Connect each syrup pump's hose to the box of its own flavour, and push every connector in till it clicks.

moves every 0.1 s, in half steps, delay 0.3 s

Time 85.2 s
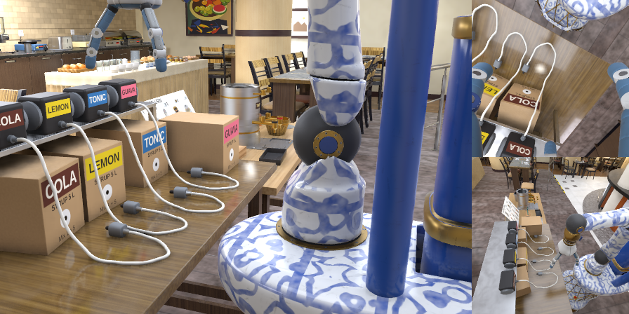C517 R460519457500600500463500407142t500418647i571541647m429541647e538464438

hold
B498498500
B493494500
B486488500
B480483500
B474478500
B469474500
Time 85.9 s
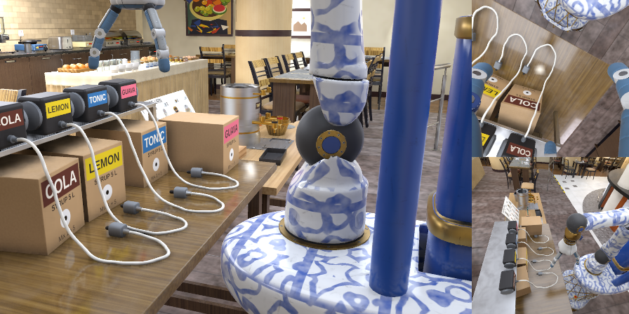C517 R465519459501600500463500407142t500418647i571541647m429541647e542464439

B465470500
B463468499
B461467499
B462467500
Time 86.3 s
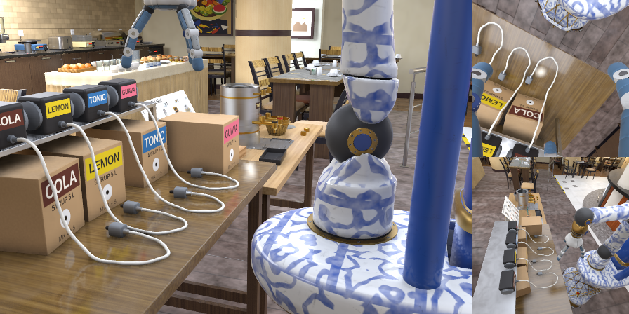C517 R482519465500600500463500407142t500418647i571541647m429541647e558464445

B464469500
B466471500
B470474500
B475479500
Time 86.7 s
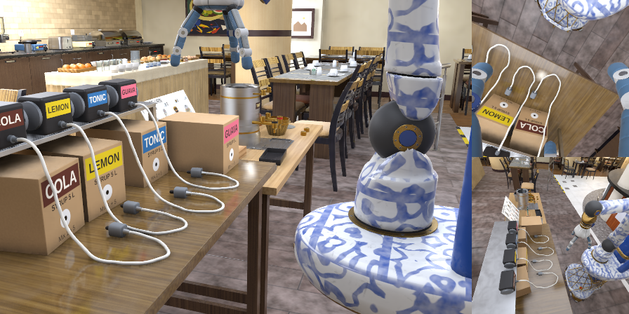C517 R500519471500600500463500407142t500418647i571541647m429541647e578464452

B481484499
B488490500
hold
hold
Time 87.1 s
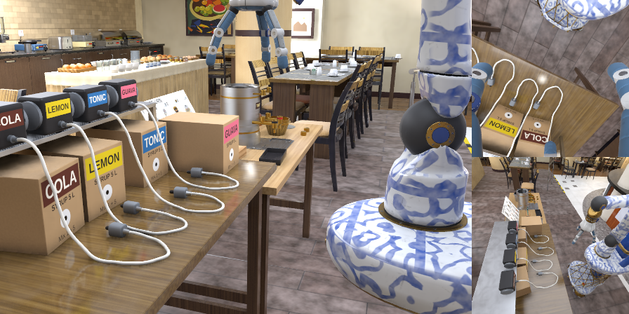C517 R515519476500600500463500407142t500418647i571541647m429541647e592464456

hold
hold
hold
hold
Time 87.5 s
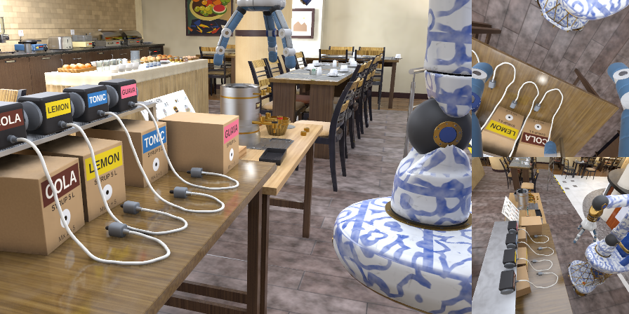C517 R515519476500600500463500407142t500418647i571541647m429541647e593464457

Rt500499499i500500499m500500499
Rt500506502i491495503m509495503
Rt500521507i485492505m515492505
Rt500521506i485492504m515492504
Rt500522505i485491504m515491504
Rt500527501i485491502m515491502
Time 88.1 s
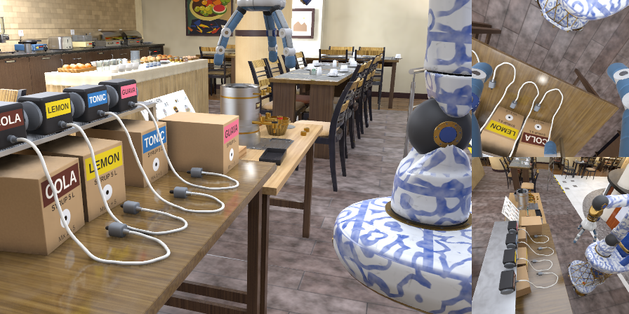C517 R515519476500600500463500407140t500421647i567539648m433539648e593464457

Rt500528498i487492501m513492501
Rt500528496
Rt500527493i493496499m507496499
Rt500525491i494497499m506497499
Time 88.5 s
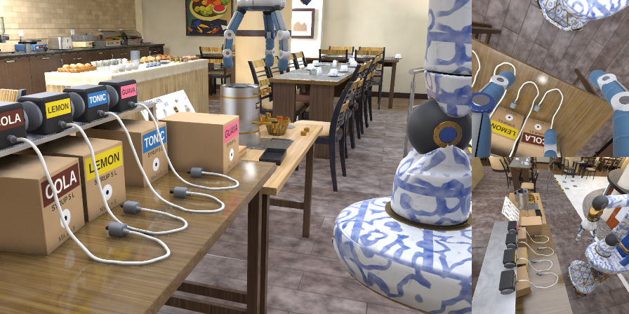C517 R515519476500600500463500407090t500453654i548528652m452528652e593464457

Rt500524489i495497499m505497499
Rt500523486i495497498m505497498
R497502499500498500500t500521484i496497498m504497498
R482518501500488500500t500519482i496498498m504498498
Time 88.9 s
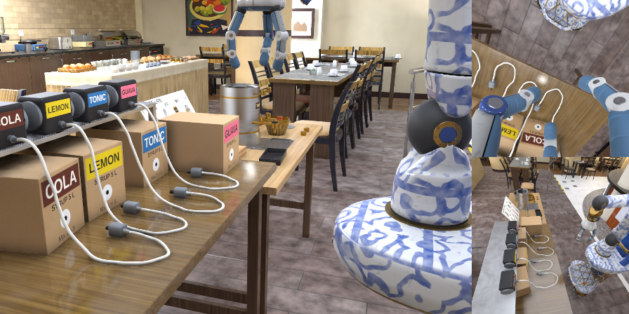C517 R515519476500600500463500407050t500490643i539522651m461522651e593464457

R465538503500476500500t500516484i496498498m504498498
R447556504500464500500t500513487i496498498m504498498
R434568505500456500500t500511484i496498498m504498498
R429576503503452501500t500508489
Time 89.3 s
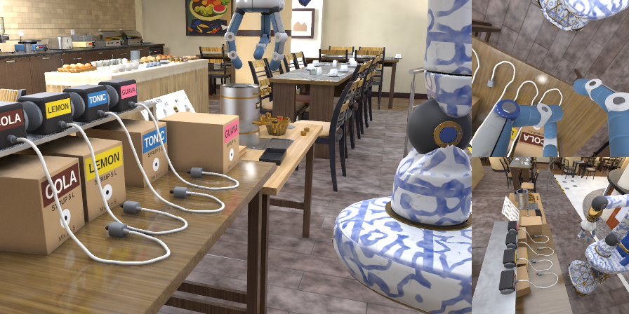C517 R511523477501600500472500404046t500516623i533519649m467519649e590464457

R426578502505450502500t500504493
R425576500506450503500t500501495
R425576500509450504500t500500497
R429576500512450505500t500500497
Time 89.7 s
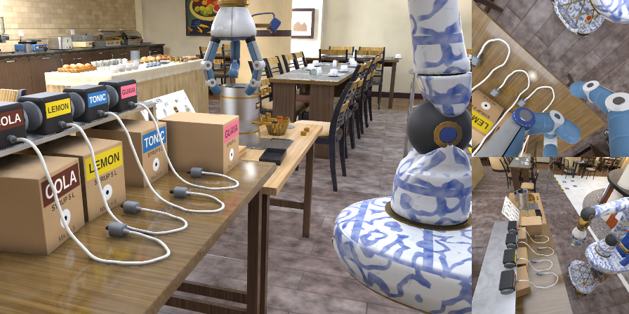C517 R497538478501600502506501400048t500527609i530517647m470518647e574467459

R431574499514452508500t500500496
R433570498516454512500
R435570497517454514500t500500496
R439568497520454516500t500500497
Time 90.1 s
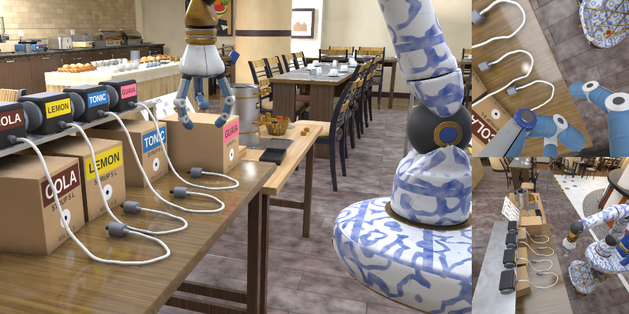C517 R483553478499600508538508408048t500527605i530517647m470517647e560472460

R443564497522458520500
R448560497521460525500
R452558499520460528500t500501500
R456558499522462531500t500501501
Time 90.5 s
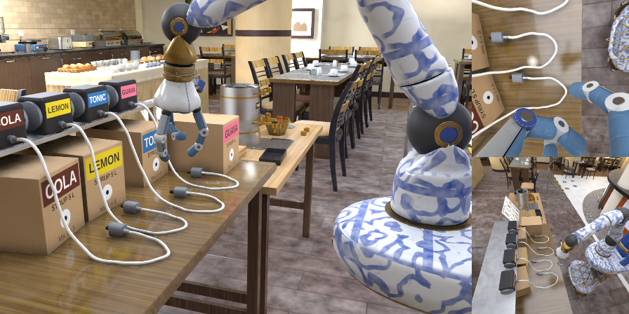C517 R469568478485597518564523427048t500527600i530517647m470518647e552476459

R459556500521464534500
R466556501519466535500t500501502
R471558502515468535500
R476558502510474531500
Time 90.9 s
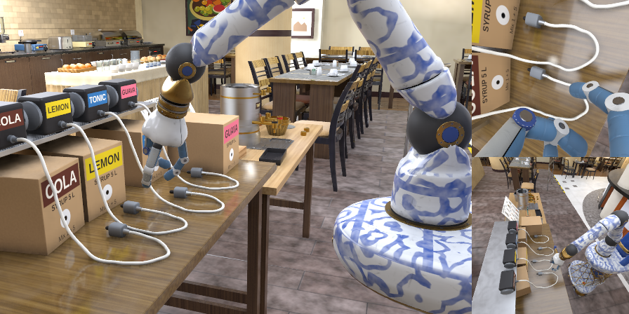C517 R457581478461588525575547453048t500528600i530517647m470518647e547479456

R473554506509482525500e449572391
R473544508507490517500e455566431
R478536510
R489522506
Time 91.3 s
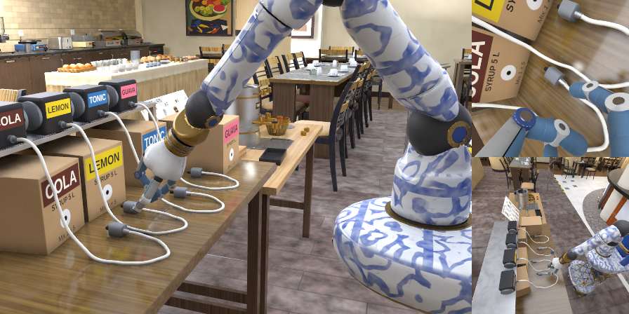C517 R450594479436574523569568475049t500529602i530517647m470518647e538490437

hold
hold
hold
hold
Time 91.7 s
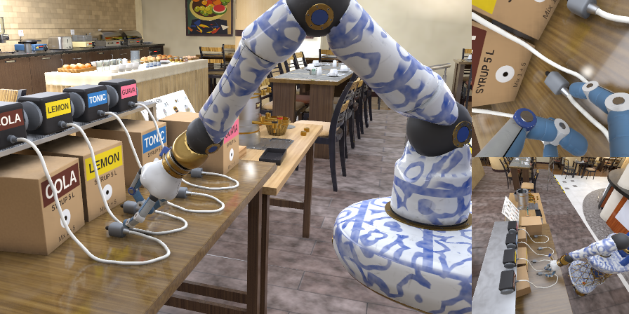C517 R446599480434571523567570477049t500529602i530517647m470518647e534496433

hold
R482504508500502500500
R464512513500504500500
R459528516500506500500
R462538514499506503500
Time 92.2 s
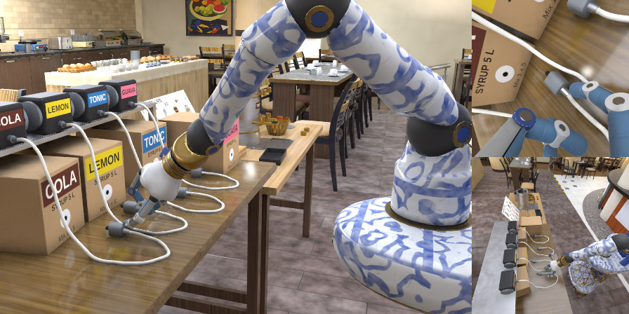C517 R446599480433571523567570477049t500529602i530517647m470518647e533497434

R475538509
R489530506
R499516503
hold
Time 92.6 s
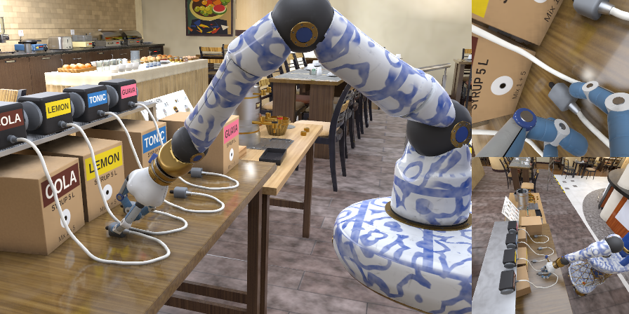C517 R438606484434571525566571475049t500529602i530517647m470518647e526505435

R499502498
Ri500502500
Ri492497500m508495499
Ri493498502m506496502
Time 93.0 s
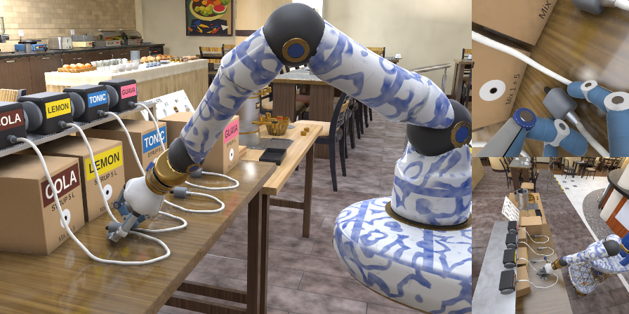C517 R437608484434570526566571475048t500529602i529515646m470518647e525507434

Ri493498502m506496502
Ri493498501m506496501
Ri493498500m507496500
Ri492497500m508495499
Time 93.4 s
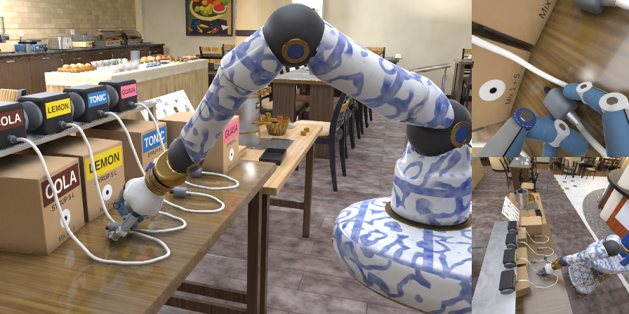C517 R437609484434570526566571475039t500529602i524512648m476514648e525507434

Ri492498500m508496499
Ri491500500m509496499
Ri488501499m511497498
Ri487501497
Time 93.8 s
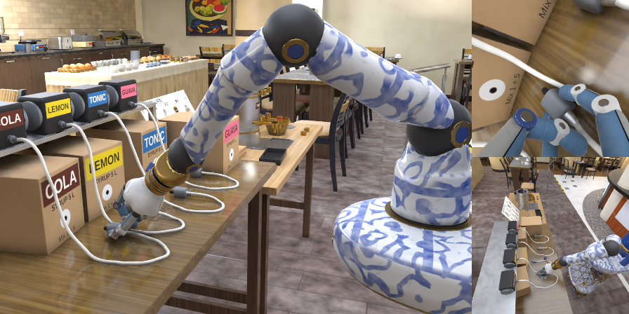C517 R437609484434570525566571475032t500529602i520509649m480510649e525507434

hold
hold
R495476498500496500500
R488454495500490500500
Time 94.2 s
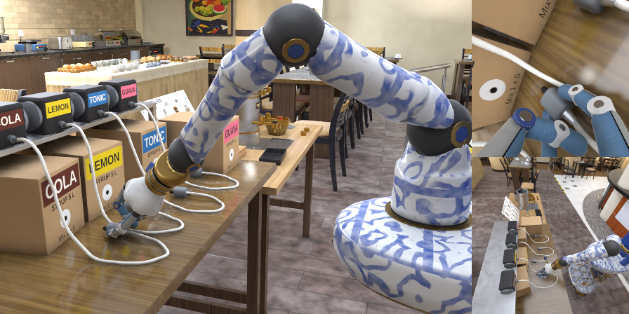C517 R437609484434570525566571475032t500529602i519509650m480510651e525507434

R464458485499482498500
R440472474499476498500
R438482475500480500500
R453486480
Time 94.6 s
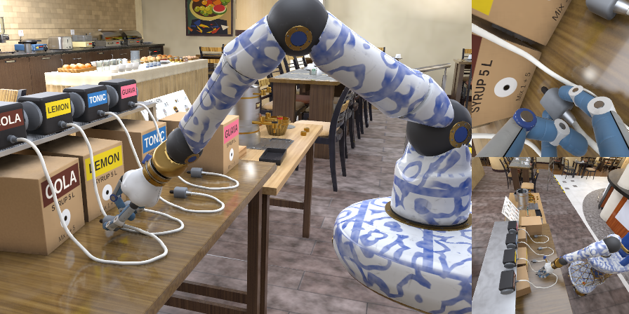C517 R433602482432571521568571480032t500529602i518510650m479510651e527502441

R475494488498496501500
R491498496
hold
hold
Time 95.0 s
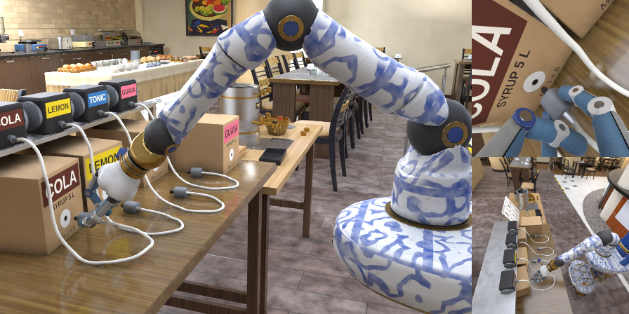C517 R423600478431571515570570486032t500529602i518510650m479510651e525502452

hold
R494506501500496496500
R487500505499494494500
R487494509
hold
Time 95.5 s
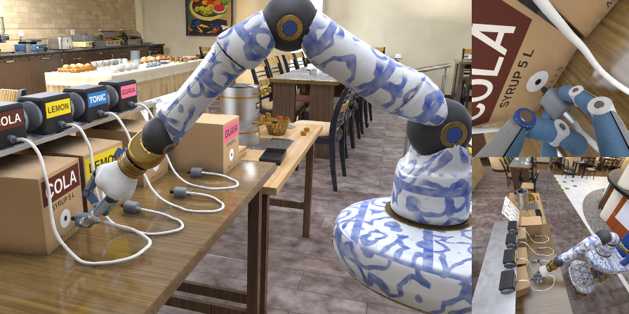C517 R422600477432572513571570487032t500529602i518510650m479510651e525502455

R499498498
hold
hold
hold
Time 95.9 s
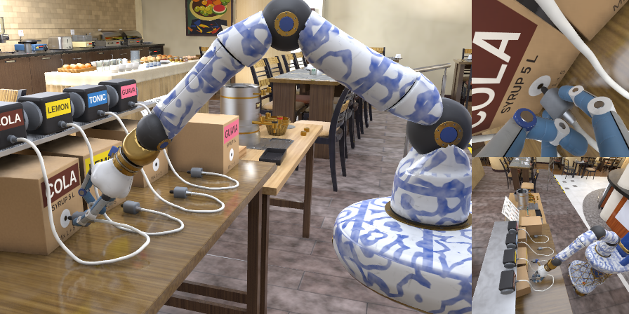C517 R421600478433573512572569488032t500529602i518510650m479510651e525503463

hold
hold
R498502501
R494502501
R492502502
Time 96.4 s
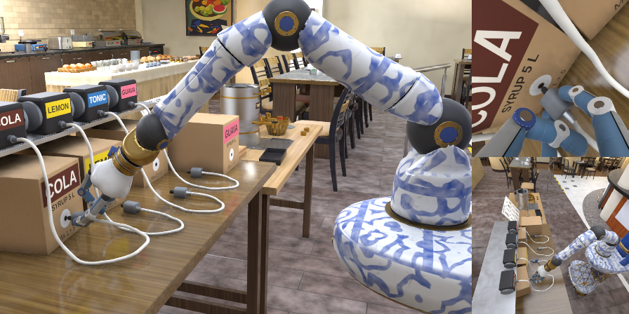C517 R421600478432573512572569488032t500529602i518510650m479510651e525503463

R492500502
R494498501
R494498501
R489498501
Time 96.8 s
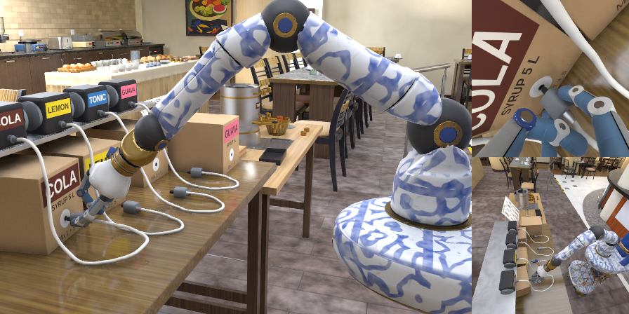C517 R419600479433573512572568488032t500529602i518510650m479510651e525504465

R486496503
R484496504
R484498504
hold
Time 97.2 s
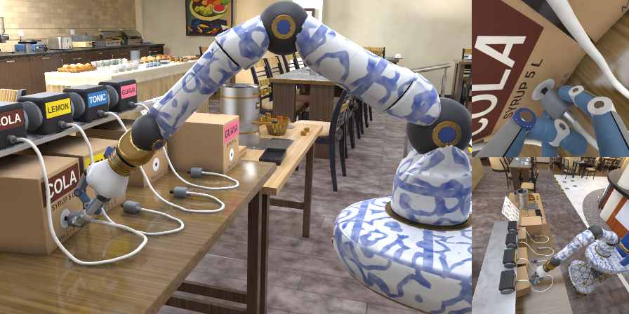C517 R417600479433573512572568488033t500529602i518511651m479511651e524505468

R494498501
hold
R494500501
Ri508505500m496503500
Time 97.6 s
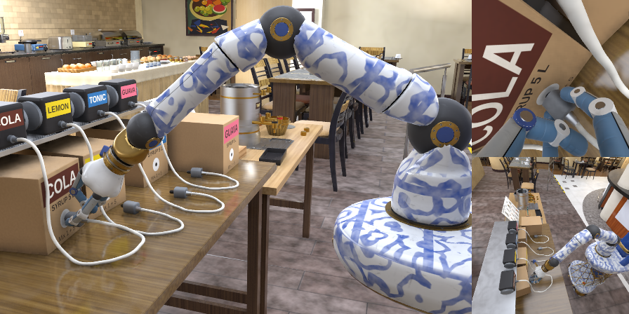C517 R416600479433573512572568488034t500529602i518513651m479512651e524507470

Ri507504499m493504500
Ri507503499m491504500
Ri507503500
Ri504501499m498501498
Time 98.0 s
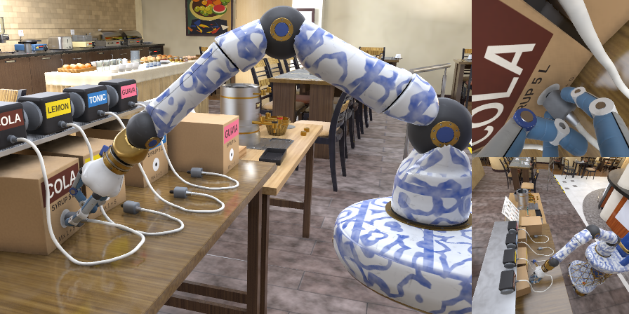C517 R416600479433573512572568488037t500529602i520515650m478513651e524507470

Ri502500498m499501498
Ri501499498
Ri501499498m500500498
Rm501499498
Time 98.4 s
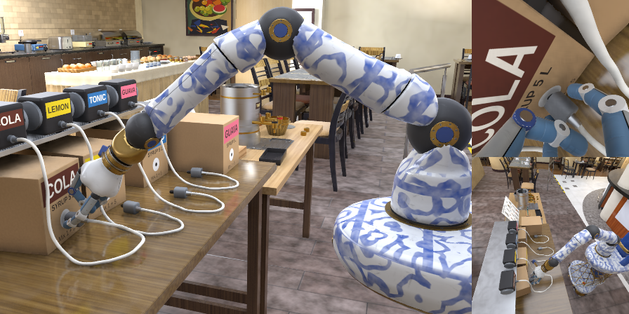C517 R415600479433573512572568488046t500529602i527517649m471516650e524507470

Rm502499498
hold
Rm500500499
hold
R504500498
R518506495501500502500
R532512492
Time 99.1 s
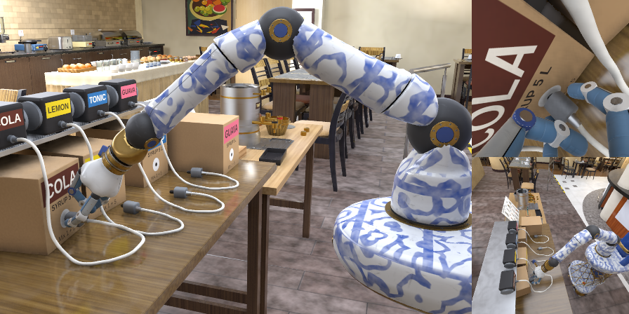C517 R415600479433573512572568488046t500529602i528516647m472516647e524507470

R538512490499502503500
R535510492500504504500
R520504496
R506500499
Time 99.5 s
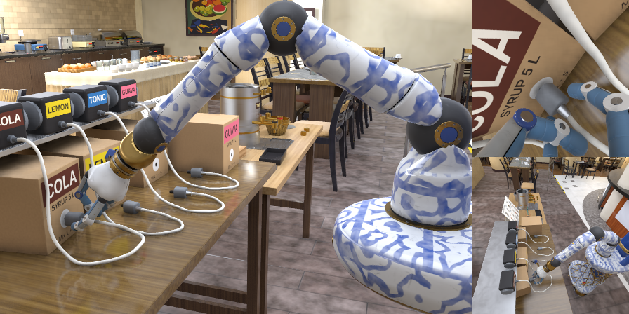C517 R421602478431572512571570487046t500529602i528516647m472516647e524504458

hold
hold
hold
hold
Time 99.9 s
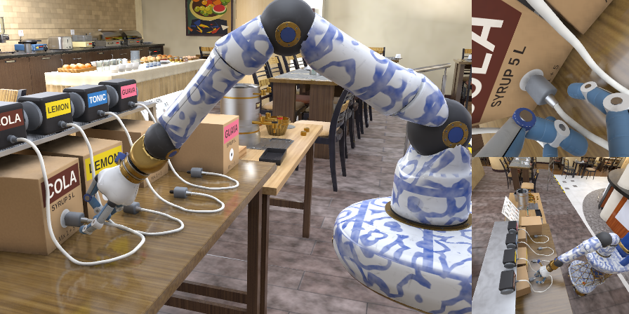C517 R423602478430571513569571487046t500529602i528516647m472516647e524504449

Ri494496502m506497502
hold
hold
Ri492496500m507496501
Ri491495499m508495500
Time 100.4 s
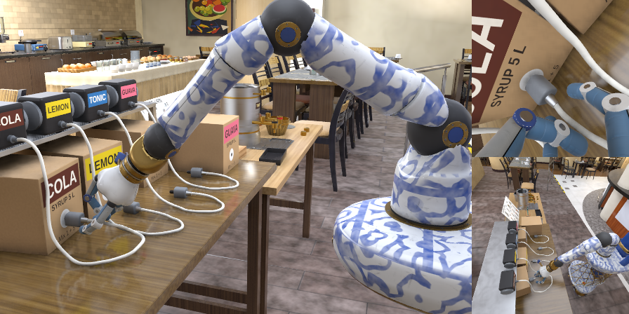C517 R423602477431571513569571487040t500529602i524514649m476514648e524504449

Ri491495498m509495499
Ri492495498m509495498
hold
hold
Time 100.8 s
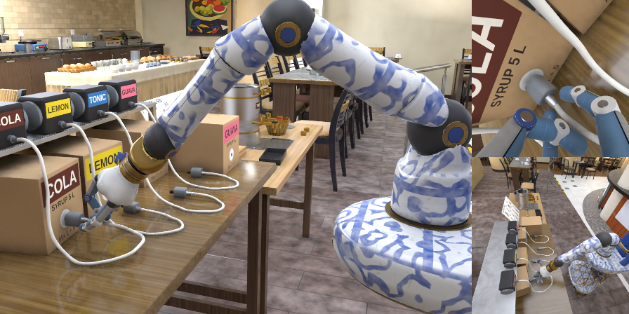C517 R423602477431571513569571487028t500529602i516509648m483510649e524504449

Ri495497498m502499499
R498496501i493496497m503498498
R494492501i491495496m505497497
R487492501i491495495m506496496
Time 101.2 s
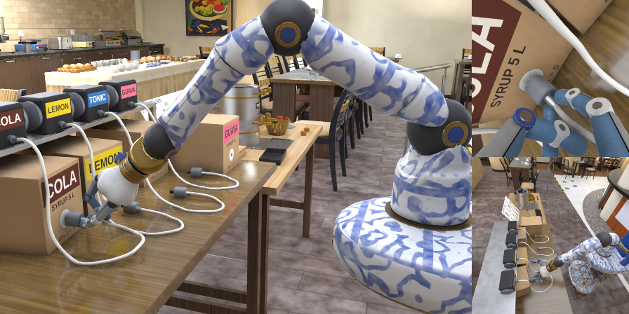C517 R423602477431571513569571487022t500529602i512507647m488507648e524504449

R480494502t500499499i491494495m508496496
R477496504i490493494m510495495
R475496505t500500501i490491494m511493495
R475496505
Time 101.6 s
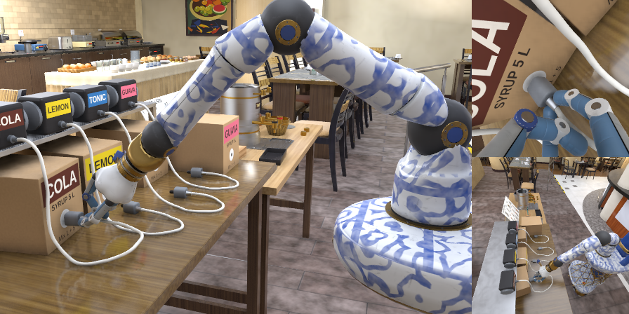C517 R422601478431571513570570487022t500529602i511508647m488508647e524504453

R479494503
Ri497492498m504491498
R481500503i495486496m505485496
R488504502i494484495m506484495
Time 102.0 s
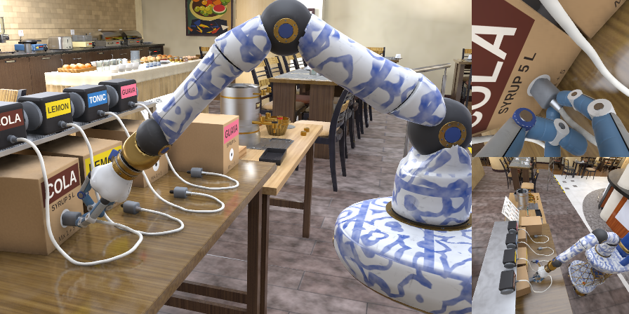C517 R420601478432572513570570487025t500529603i512512648m488512648e524504458

R500506500i493483494m508483493
R506504499i492483493m508483493
R509502500i491485492m508485492
R507498501
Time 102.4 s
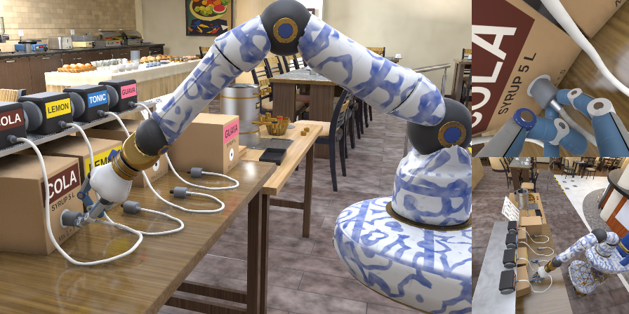C517 R421602478431572513570570487022t500529603i514505648m487505648e524504456

R503498501
Ri498512502m502512502
Rt500499498i502514504m499513504
Ri504515505m497515505
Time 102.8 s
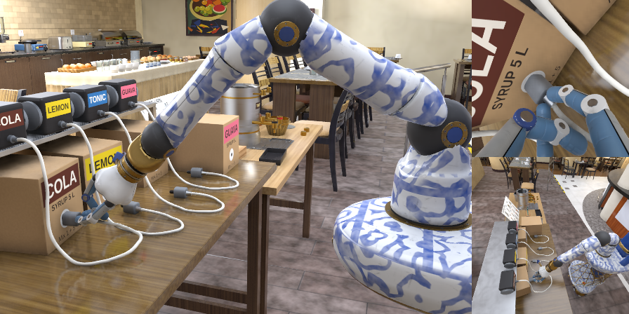C517 R422602478431571513570570487020t500529603i512496644m488496644e524504451

Rt500499497i507502499m493502499
Ri510496499m490496499
Rt500500499i508499499m491499499
Rt500500501i505505499m495504499
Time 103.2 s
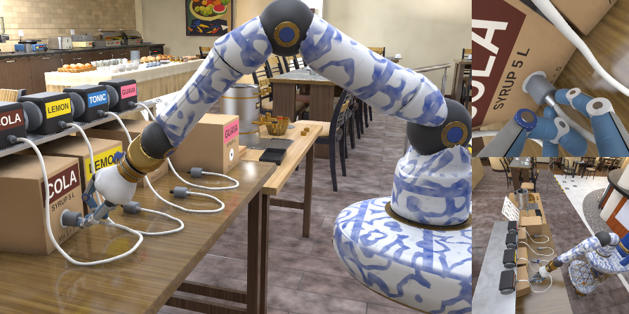C517 R422602478431571513569571487025t500528601i515509648m486509648e524504451

Ri504508499m496508499
Rt500500502i505507500m495508500
Rt500501502i508507500m493507500
Ri506505501m494505501
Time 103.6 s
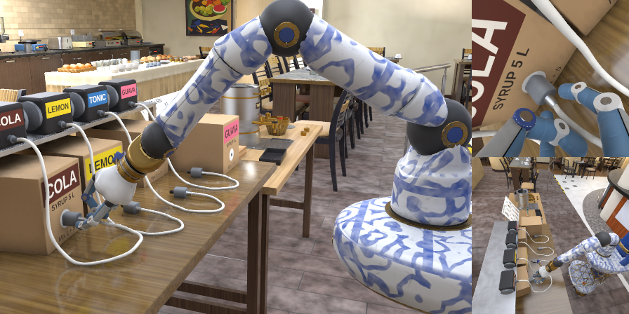C517 R422602478430571513569571487034t500528600i522510646m478509646e524504451

hold
hold
hold
R504476498
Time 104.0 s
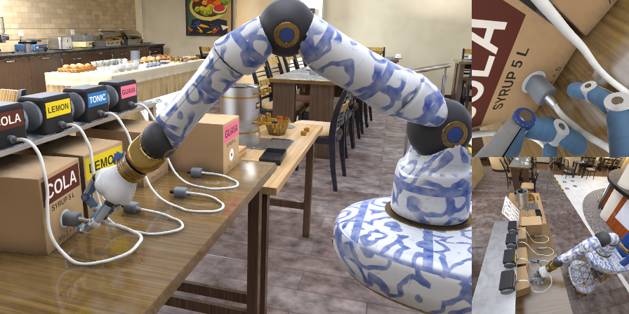C517 R422602478431571513569571487048t500529602i529516647m471516647e524504451

R511452499
R530438497500502500500
R551438497500504500500
R571454500501506497500
R584472511501510497500
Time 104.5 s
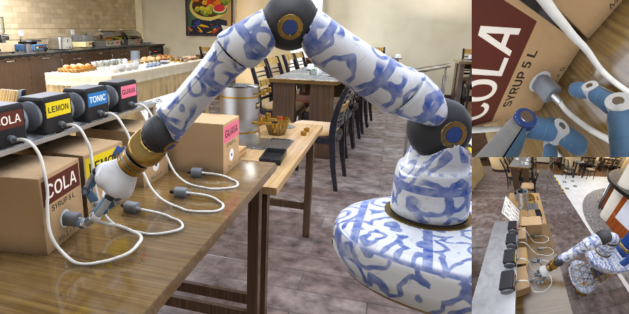C517 R425594477430571514569571486048t500529602i529517647m471517647e529497452

R579486536500512500500
R565492560500512500500
R549498580501512497500
R536502590501512497500
